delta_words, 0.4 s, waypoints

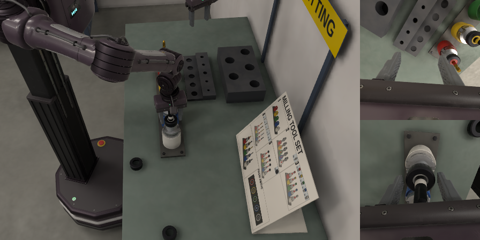R -42 1012 832, 0 100 0, -97 0 -25, 59. L 73 859 1237, 0 100 0, -82 0 -57, 65. Base. Camera 1174, -1 78 63, 100 1 0

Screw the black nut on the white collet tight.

R up 1 ccw 42 close 21 L up 1 B500500500
